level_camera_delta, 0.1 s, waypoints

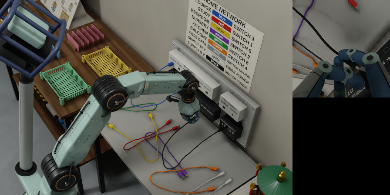R 201 1312 1199, 13 99 8, 80 -15 58, 12, tips 0 28 102, 7 -2 142, -6 -2 142. Base. Camera 1465, 0 70 72, 100 -1 0

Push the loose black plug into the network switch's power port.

R530530520498501502502t500500501i483497489m511501495 B500500500
